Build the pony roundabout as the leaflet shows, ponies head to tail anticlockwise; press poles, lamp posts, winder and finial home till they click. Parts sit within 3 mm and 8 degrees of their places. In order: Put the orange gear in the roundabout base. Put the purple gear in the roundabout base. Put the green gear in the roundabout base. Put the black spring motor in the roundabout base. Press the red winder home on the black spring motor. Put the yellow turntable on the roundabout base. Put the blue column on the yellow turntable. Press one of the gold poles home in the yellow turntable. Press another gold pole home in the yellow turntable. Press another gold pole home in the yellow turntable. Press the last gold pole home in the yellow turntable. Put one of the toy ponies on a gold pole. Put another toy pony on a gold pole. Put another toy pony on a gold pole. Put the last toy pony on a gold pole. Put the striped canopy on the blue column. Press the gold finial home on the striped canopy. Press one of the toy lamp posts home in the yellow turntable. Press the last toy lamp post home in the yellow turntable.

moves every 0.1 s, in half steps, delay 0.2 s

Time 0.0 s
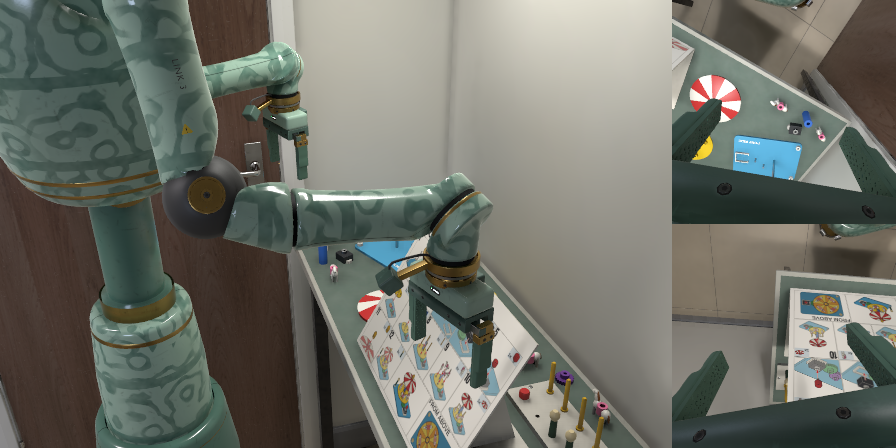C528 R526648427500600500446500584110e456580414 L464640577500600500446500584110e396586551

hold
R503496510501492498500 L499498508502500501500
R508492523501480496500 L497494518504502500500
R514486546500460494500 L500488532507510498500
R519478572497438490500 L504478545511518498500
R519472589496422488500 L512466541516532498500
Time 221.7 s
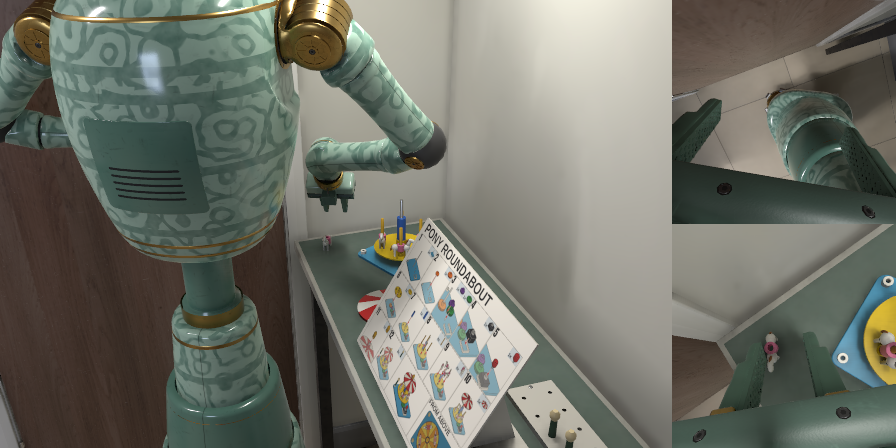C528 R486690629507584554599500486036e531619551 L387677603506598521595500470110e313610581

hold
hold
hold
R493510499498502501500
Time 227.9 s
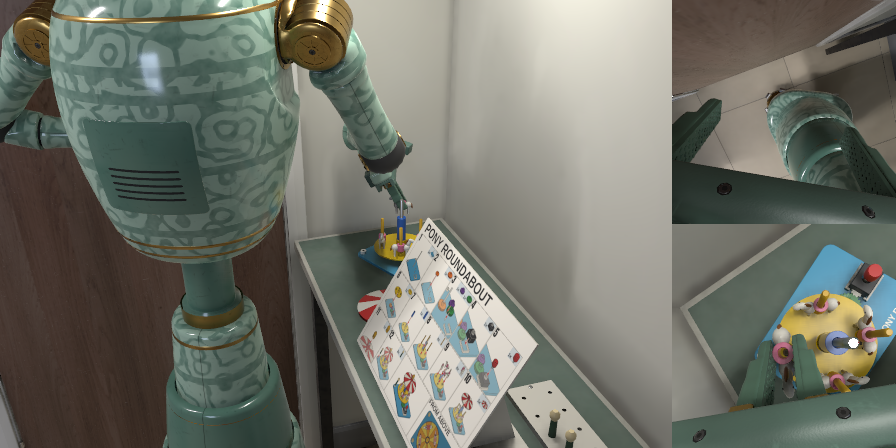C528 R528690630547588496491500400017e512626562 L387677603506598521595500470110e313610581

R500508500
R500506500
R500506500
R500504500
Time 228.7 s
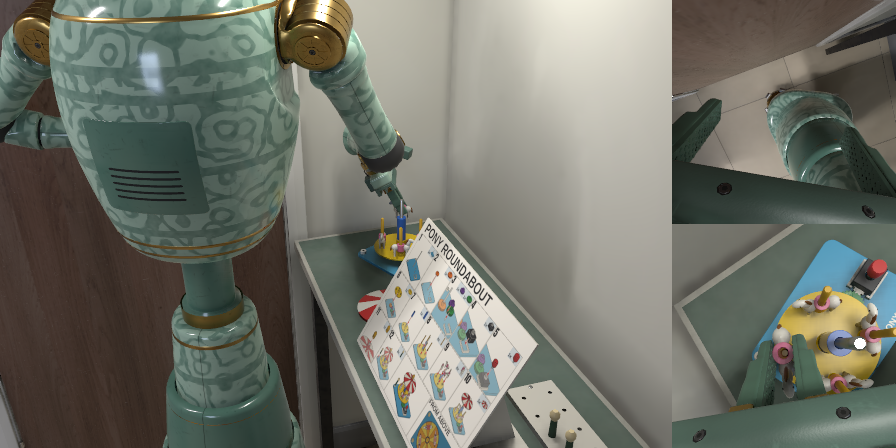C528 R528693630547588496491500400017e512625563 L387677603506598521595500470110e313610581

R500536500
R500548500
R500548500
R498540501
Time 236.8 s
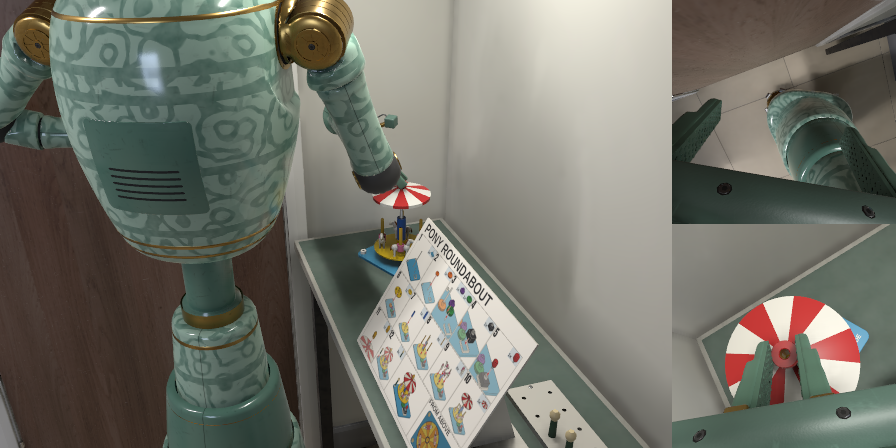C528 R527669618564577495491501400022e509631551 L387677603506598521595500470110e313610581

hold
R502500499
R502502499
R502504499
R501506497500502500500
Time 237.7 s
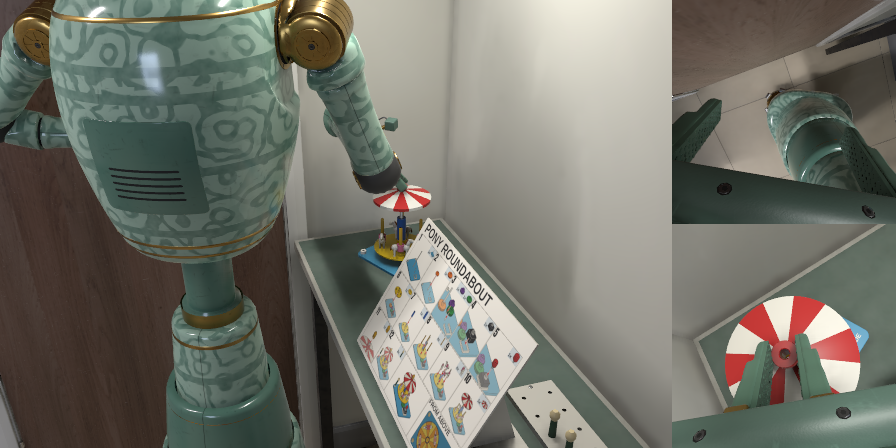C528 R528671618564577494490500401022e509631551 L387677603506598521595500470110e313610581

R500508500
hold
R499500498
hold
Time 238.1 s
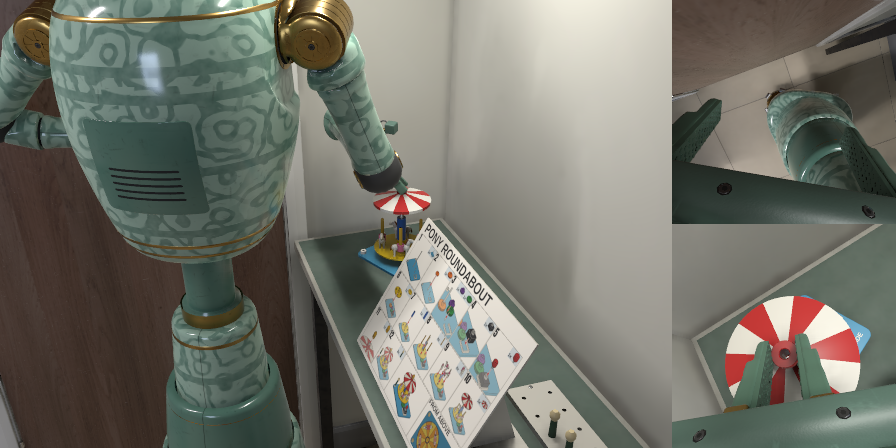C528 R528673618564577494490500401022e510631551 L387677603506598521595500470110e313610581

hold
R500504500
R500514500
R500526500
R500536500
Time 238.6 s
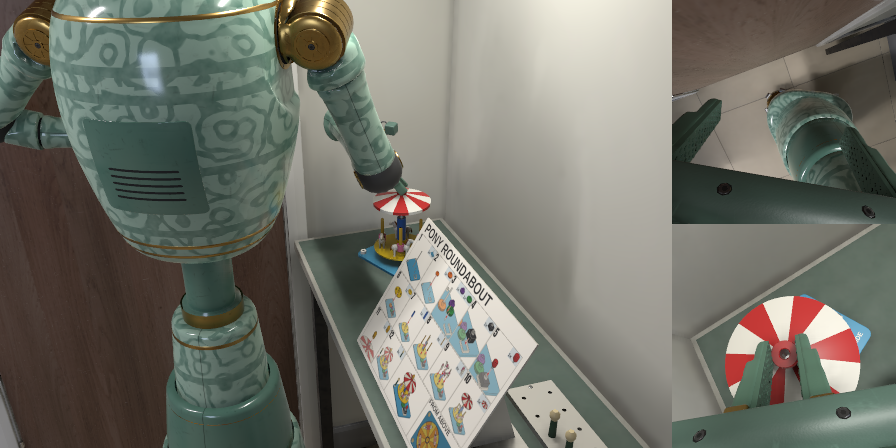C528 R528673618564577494490500401022e510631551 L387677603506598521595500470110e313610581

R499536498
R499528498
R502516499
R500508500500500500510
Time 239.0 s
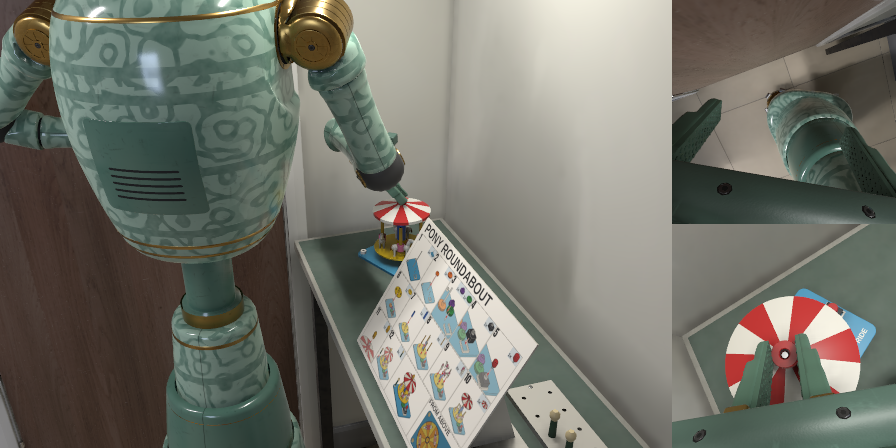C528 R528680618564576494490500401022e511630551 L387677603506598521595500470110e313610581

R500502500500500500508
hold
hold
hold
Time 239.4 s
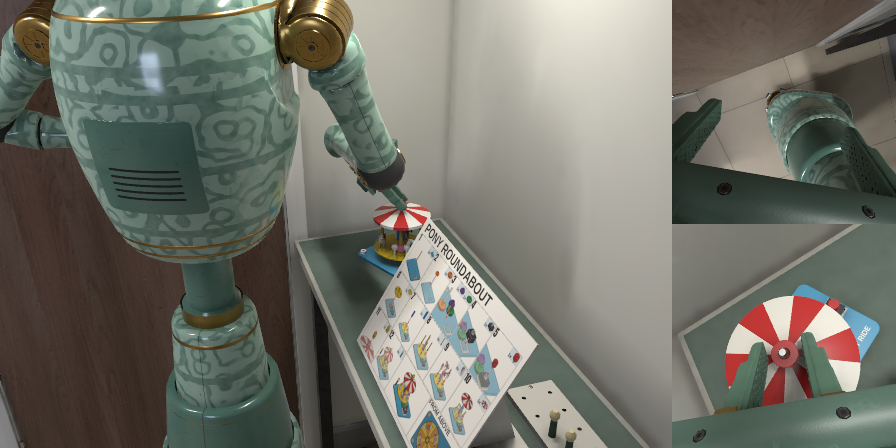C528 R528683618564576494490501400032e511630552 L387677603506598521595500470110e313610581

R499500498
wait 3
R498494501
R492486501
R479468502
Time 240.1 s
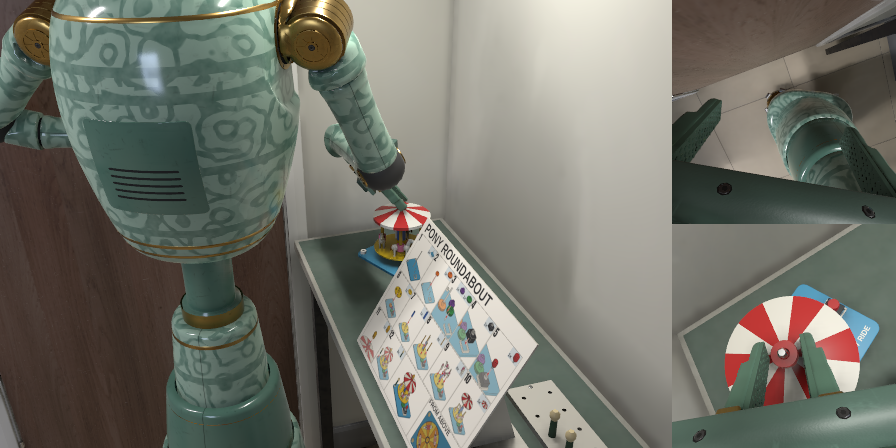C528 R528683618564577494490500400030e511630552 L387677603506598521595500470110e313610581

R474454500
R496460491500498494500
R530476479498496486500
R567498468499496481500
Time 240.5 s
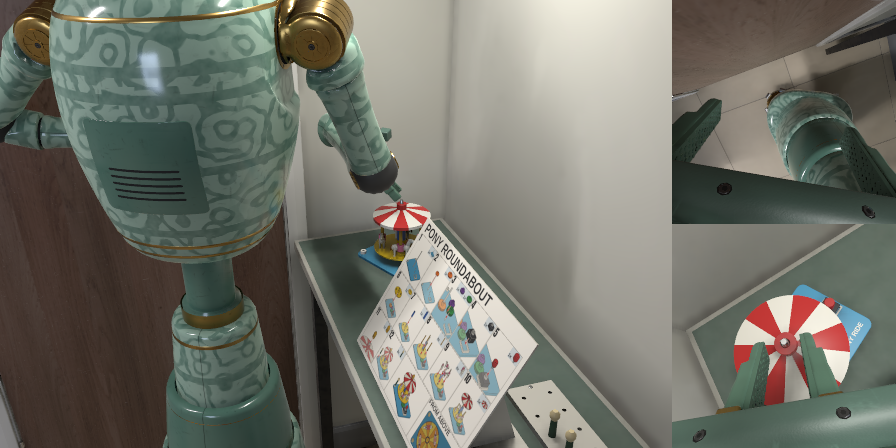C528 R524675618564576494490501400030e508631551 L387677603506598521595500470110e313610581

R592520456498496479500e572480464
R600534448498498484500e578472459
R596544444501500491500
R582556436501502502500
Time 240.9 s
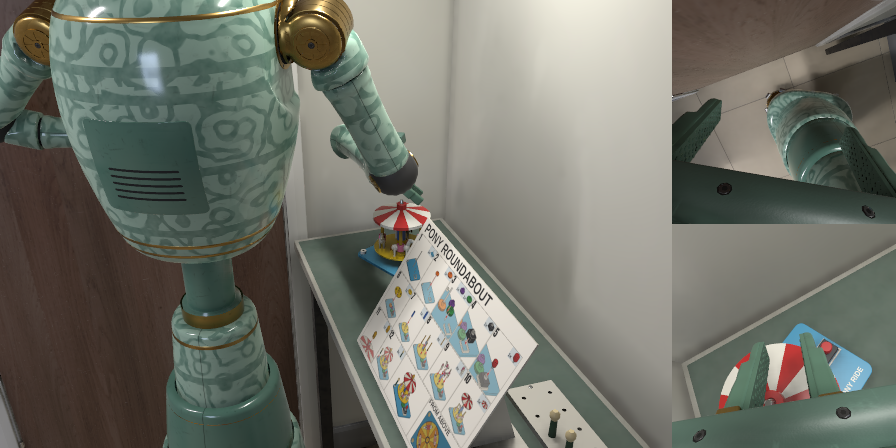C528 R539677610575566495493500400030e517630545 L387677603506598521595500470110e313610581

R570562433501504513503
R553568429501510523500
R537572427504514531500
R524568427506520536500
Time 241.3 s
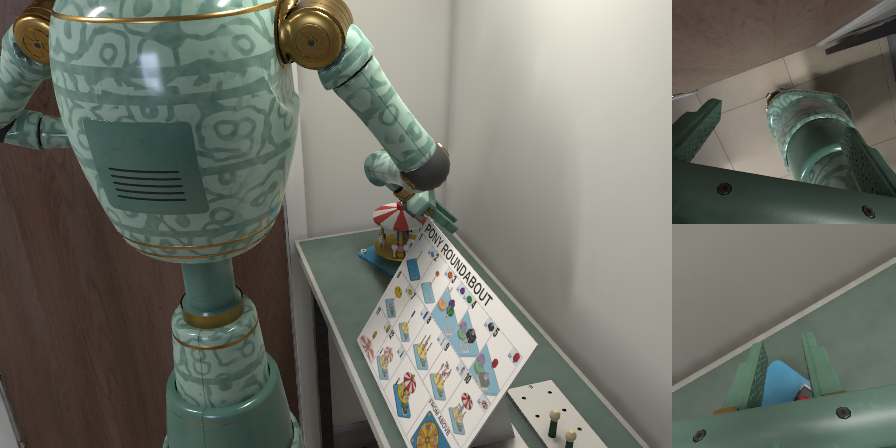C528 R557690596572569494491500400033e530623535 L387677603506598521595500470110e313610581

R519562430507524538500
R518552432507530534500
R518542434508536529503
R519532436510542524500
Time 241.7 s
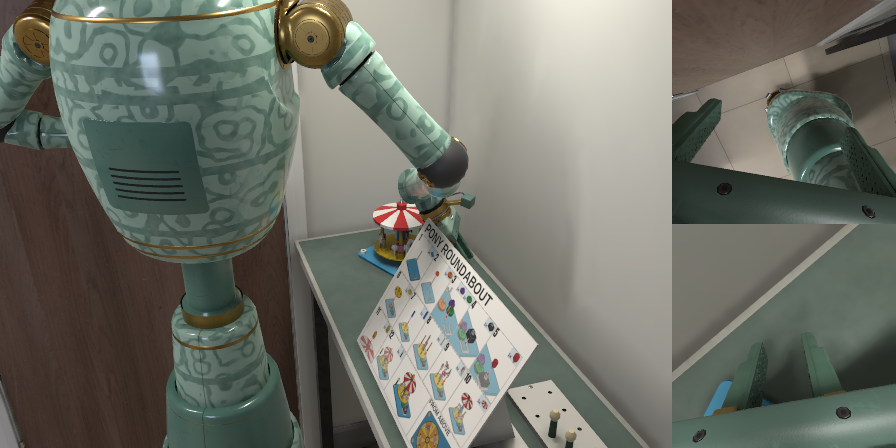C528 R562705580549586487475500403033e537618527 L387677603506598521595500470110e313610581

R520522438510544520500
R517514441508546514500
R517506446506550508500
R511500448503550503500
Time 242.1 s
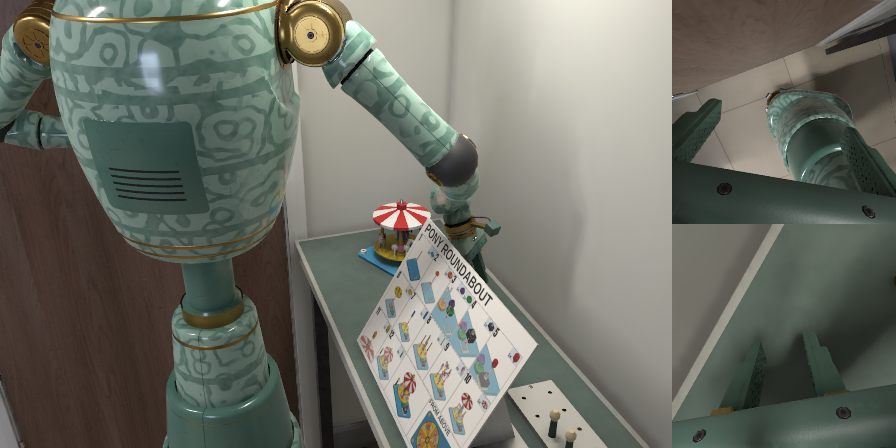C528 R566711566529594482445500416036e540615521 L387677603506598521595500470110e313610581

R503496449501550502500
R493492451497550499500
R486488454495550498500
R477484455492550497500
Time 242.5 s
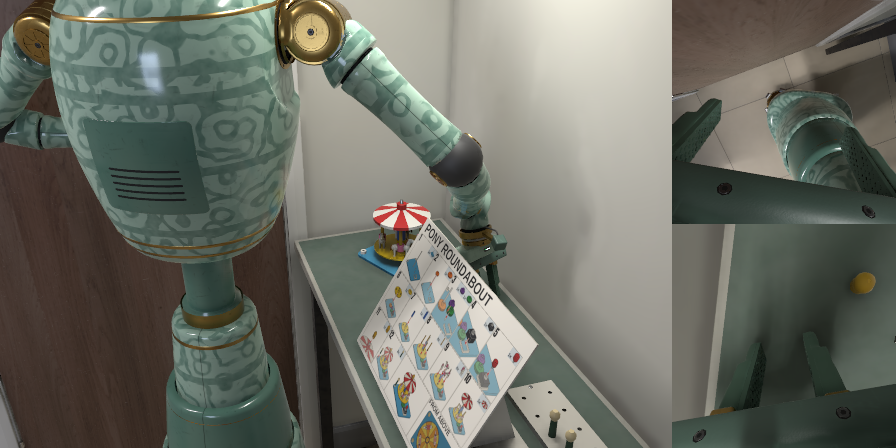C528 R568711554518595474417500444036e541613516 L387677603506598521595500470110e313610581

R474484457490550497500
R470484458488548498500
R467482462488544498500
R473486472491532499500
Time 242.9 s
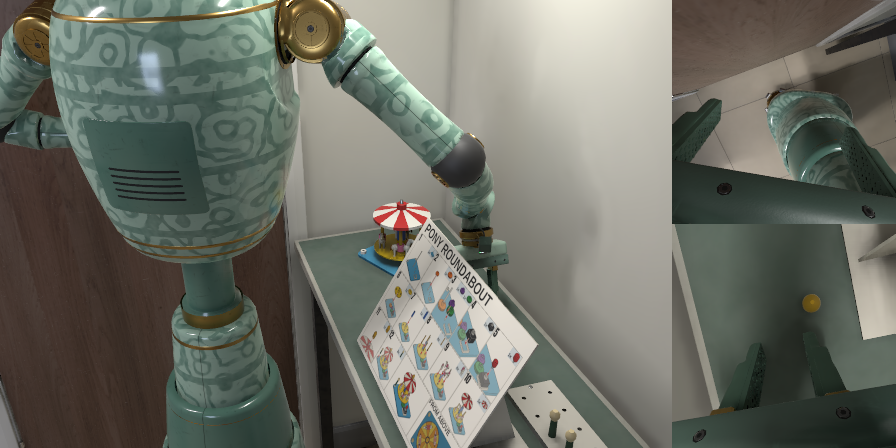C528 R563708544508593464402500479036e541611511 L387677603506598521595500470110e313610581

R485492485496520500500
R493496494
R497498499498502501500
hold
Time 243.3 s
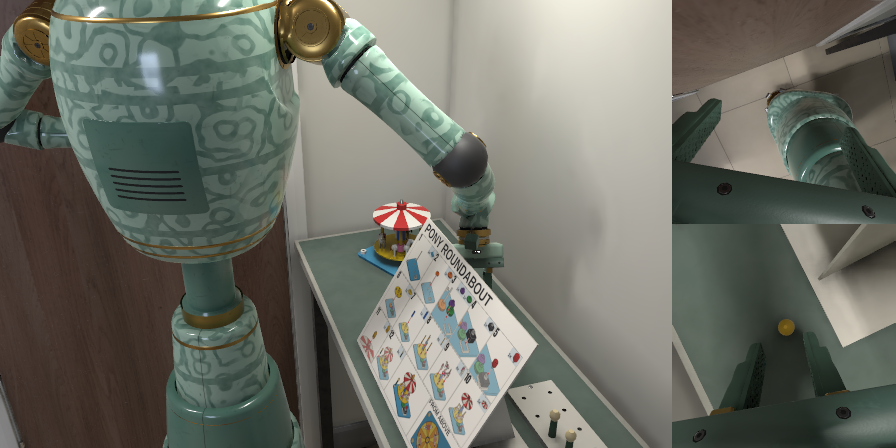C528 R558706539500591458400500500036e541610509 L387677603506598521595500470110e313610581

hold
Re505496502
Re516484508
Re527474517
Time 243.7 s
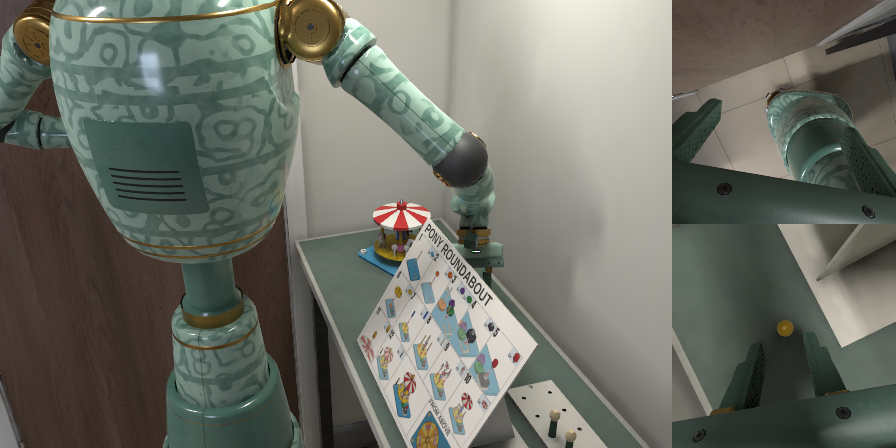C528 R558705539500591458400500500036e541610509 L387677603506598521595500470110e313610581

R500500500e530470520
Re528472521
Re524474522
Re519478520
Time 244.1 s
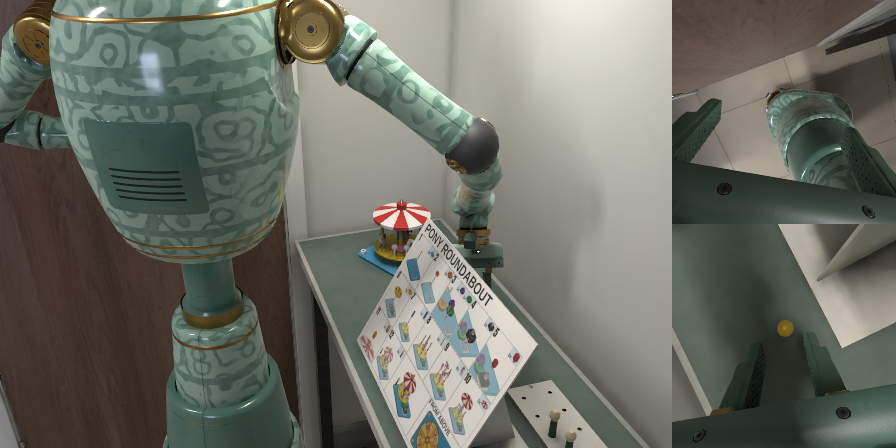C528 R558706539500591458400500500036e546605512 L387677603506598521595500470110e313610581

hold
hold
hold
R500506496
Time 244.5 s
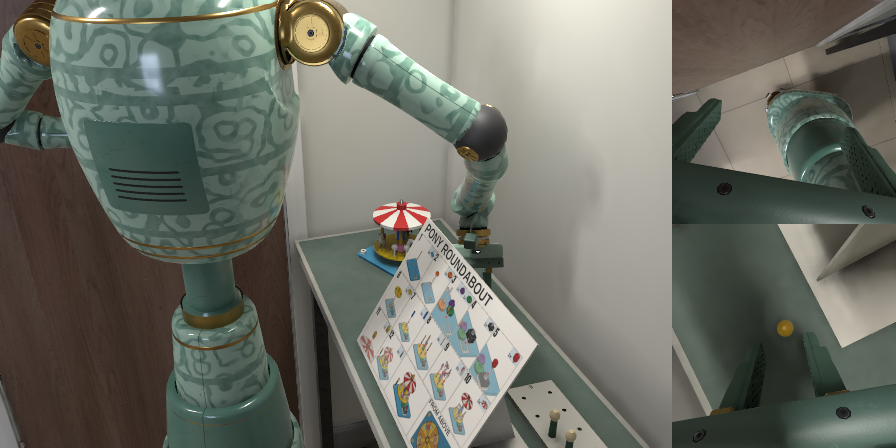C528 R558706539500591458400500500036e550601515 L387677603506598521595500470110e313610581

R499516492500500500495
R498530486
R497538482500500500496
R499538483
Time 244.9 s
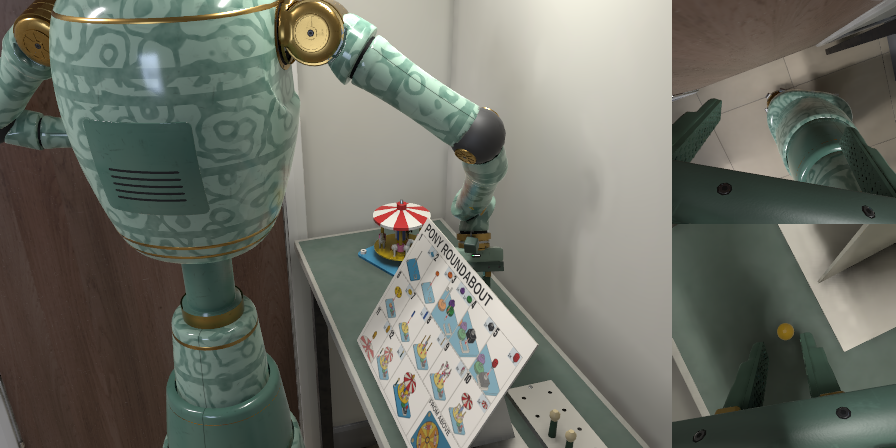C528 R558708538500591458400500500031e549602515 L387677603506598521595500470110e313610581

R500532485
R501520491
R500508496
R499502498
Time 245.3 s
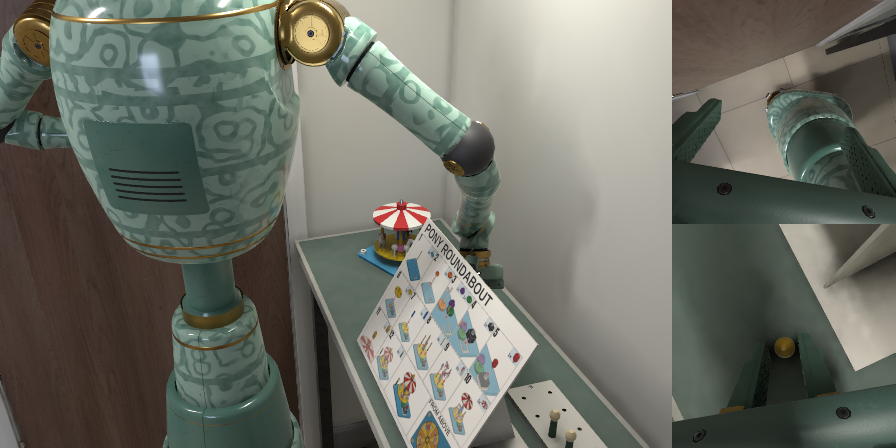C528 R558716534500590457400500500027e545608516 L387677603506598521595500470110e313610581

hold
R500500500
R500500500500500500481
hold
hold
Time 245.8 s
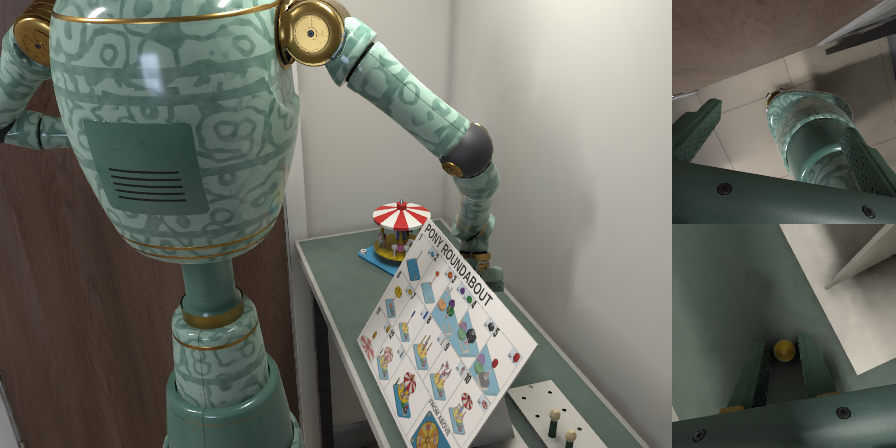C528 R558717534500591457400500500027e545609516 L387677603506598521595500470110e313610581

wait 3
R500494500
R500484500
R497470508
R492462518500502500500
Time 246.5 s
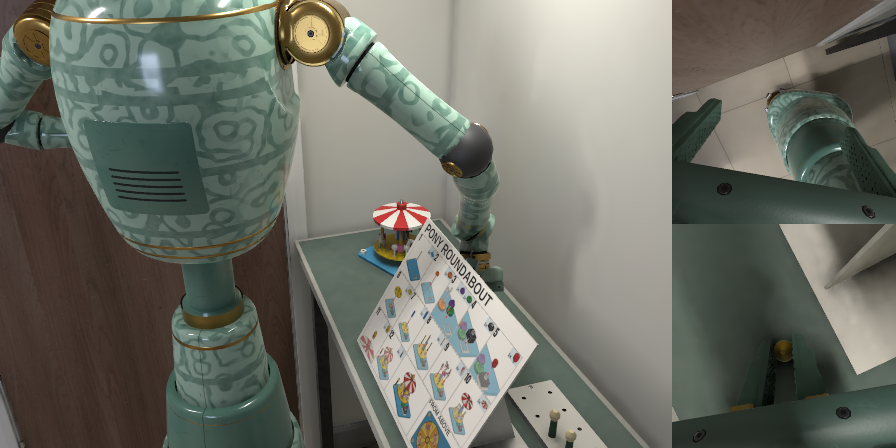C528 R558716534500591457400500500016e545608516 L387677603506598521595500470110e313610581

R483472548500506500500
R474488580498510501500
R467492598498510501500
R464484601500510500500
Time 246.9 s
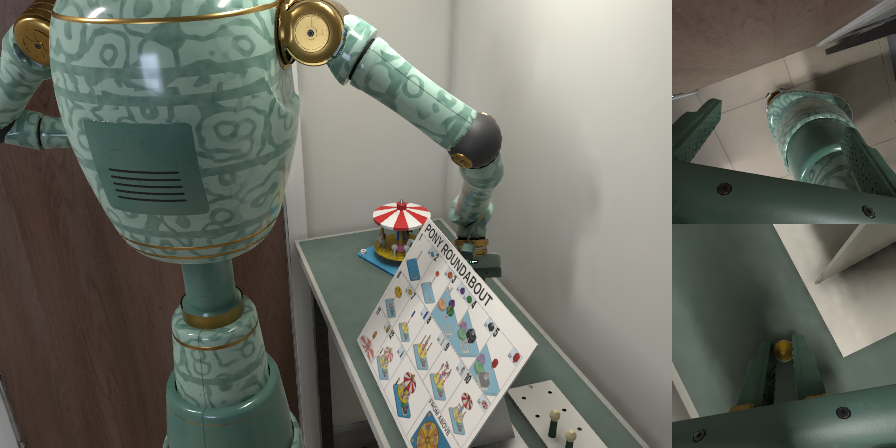C528 R556710539499591458400500502016e548605516 L387677603506598521595500470110e313610581

R462468598500510500500
R462452591500508500500
R464440586502508499500
R465432583503508501500
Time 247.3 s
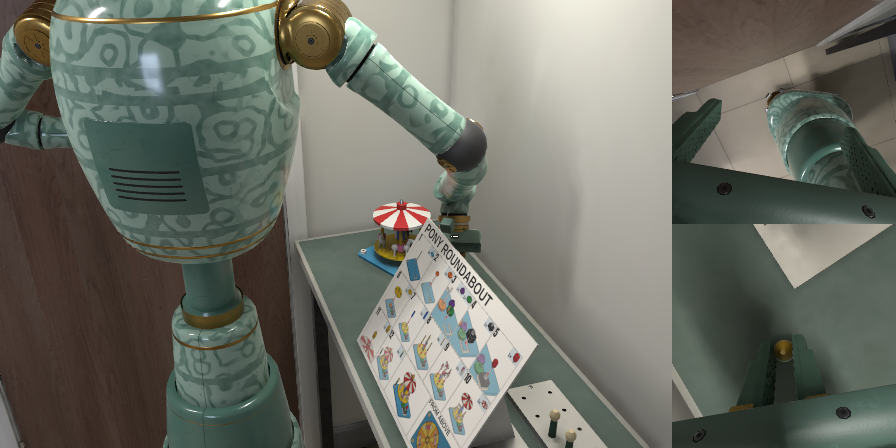C528 R548706561496590457401500510016e544611528 L387677603506598521595500470110e313610581

R464432582501508502500
R462436582498506501500
R462440587498508501500
R464442591500508500500
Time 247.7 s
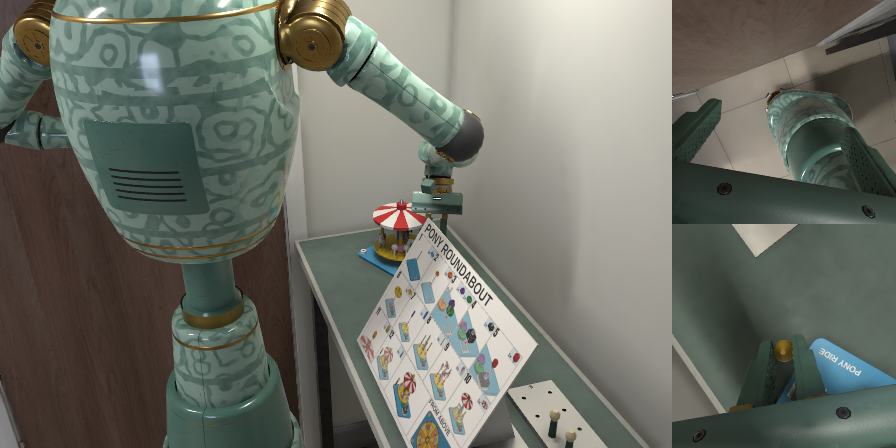C528 R541692580493591459401500516016e545610538 L387677603506598521595500470110e313610581

R462444591500508500500
R461448589500508500500
R466456585500506500500
R470466575500506500500
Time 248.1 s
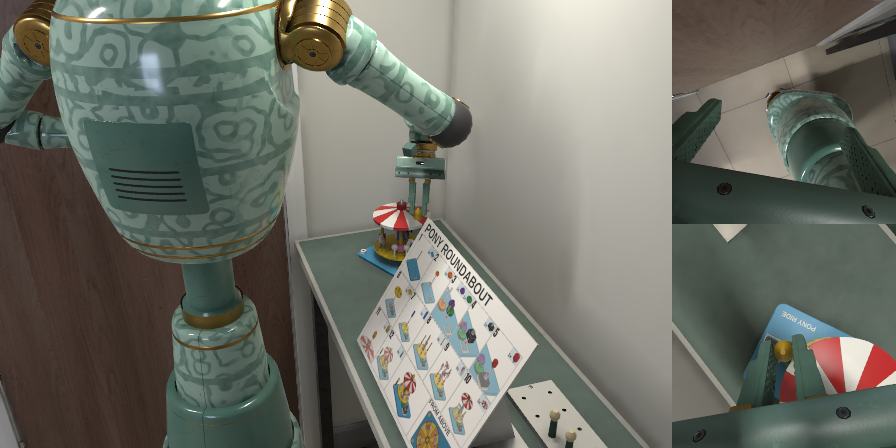C528 R533679600491591459402500522016e542608553 L387677603506598521595500470110e313610581

R477490550
R489514526
R497520508
R500514500
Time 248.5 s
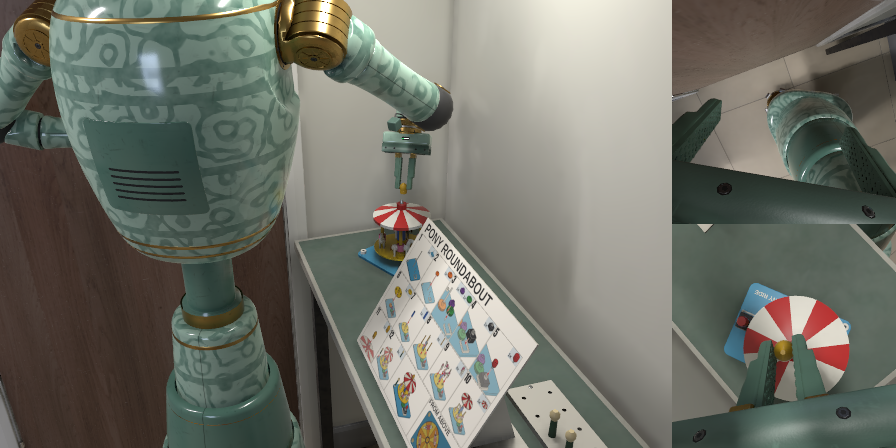C528 R526672616489590458403500526016e535606568 L387677603506598521595500470110e313610581

hold
hold
hold
R500502500
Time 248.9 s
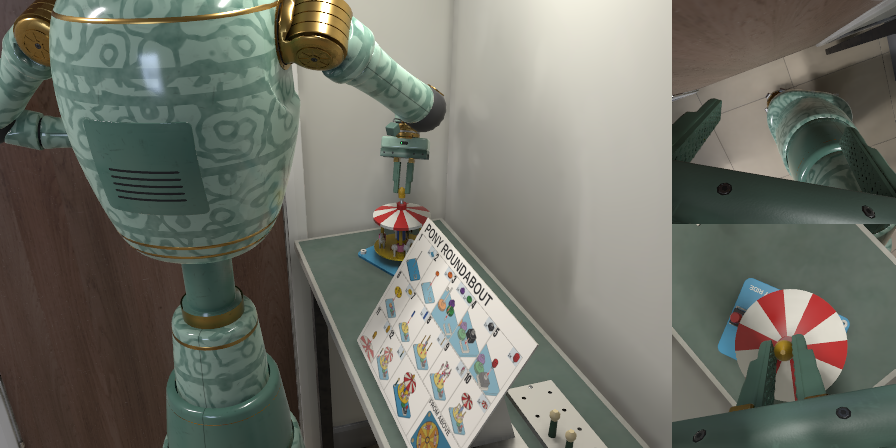C528 R526675617489590459403500526016e532607570 L387677603506598521595500470110e313610581

R500506500
R498508501500502500500
R498508501
R499506498
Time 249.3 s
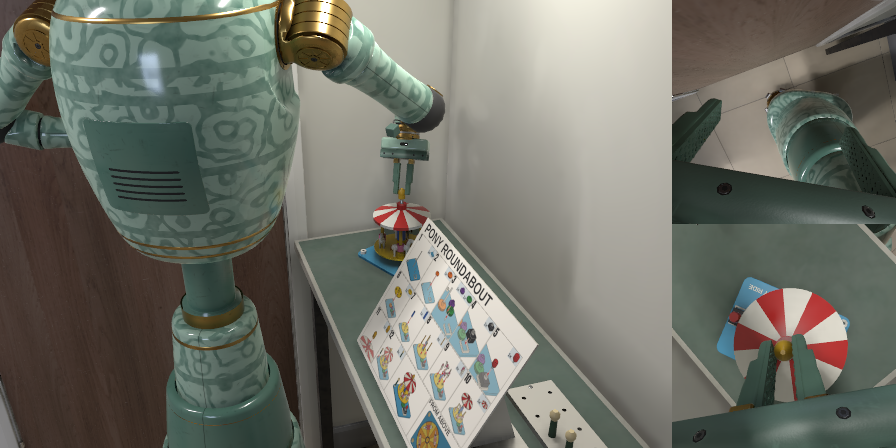C528 R526676617489590459403500526016e532608570 L387677603506598521595500470110e313610581

R501506497
hold
R500502500
hold
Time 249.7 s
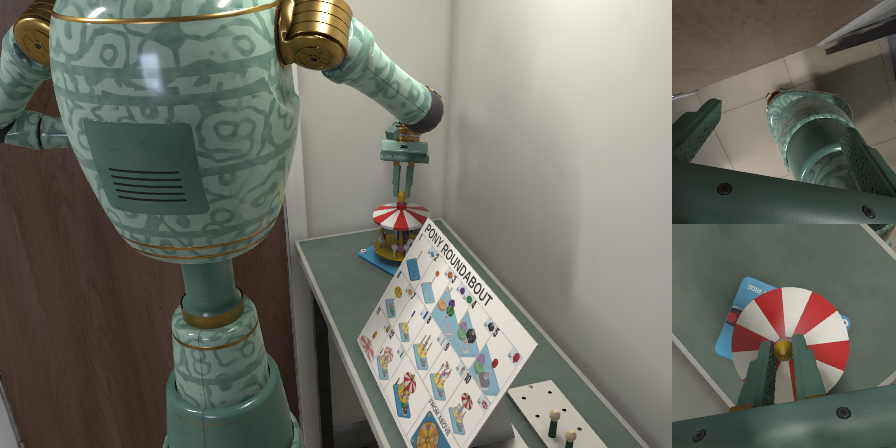C528 R526678617489590459404500526016e531608570 L387677603506598521595500470110e313610581

hold
hold
R500502500
R500506500
R499508498
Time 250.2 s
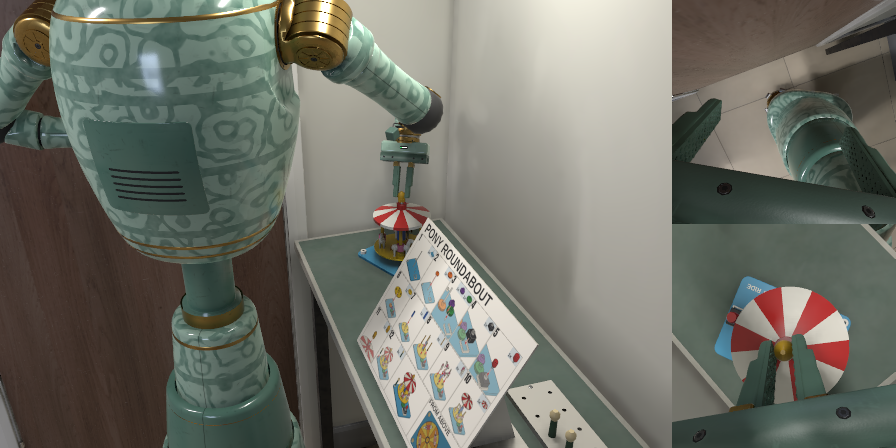C528 R526678617489590459404500526016e531608570 L387677603506598521595500470110e313610581

R499508498
R498512496
R498516496
R498520496
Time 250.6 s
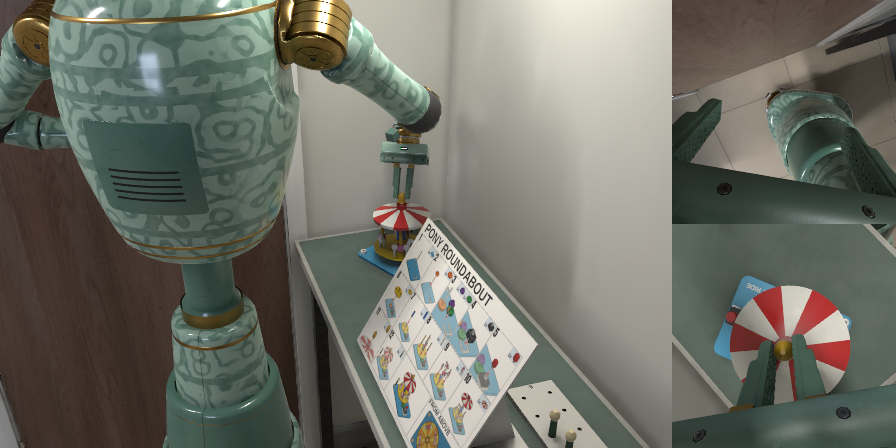C528 R526679617489590459404500526016e531608570 L387677603506598521595500470110e313610581

R498524494
R498526494
R498530494
hold
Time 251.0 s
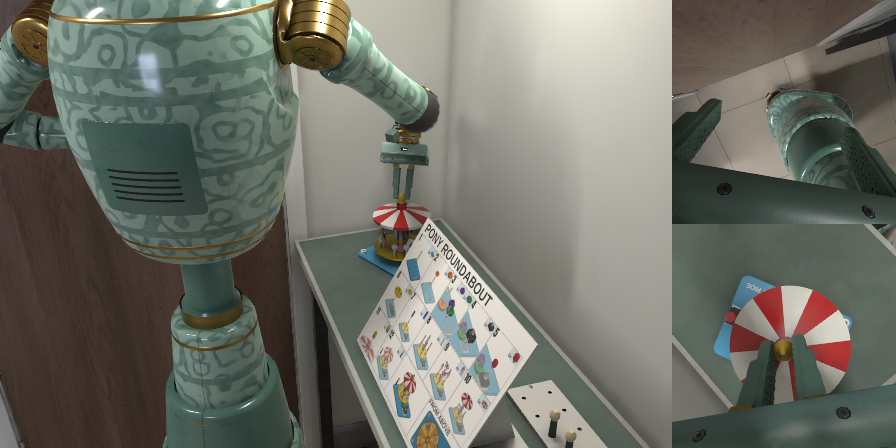C528 R526679617489590459404501526017e530608571 L387677603507598521595500470110e313610581

hold
hold
R498516494
R498508496
R499502498
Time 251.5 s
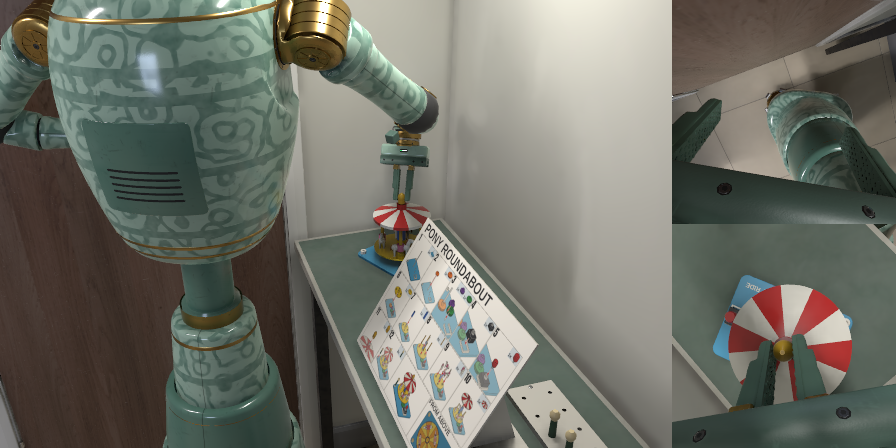C528 R526680617489590459404501527017e529609571 L387677603506598521595500470110e313610581

R500496500501498502510
R500494500500498500507
hold
hold
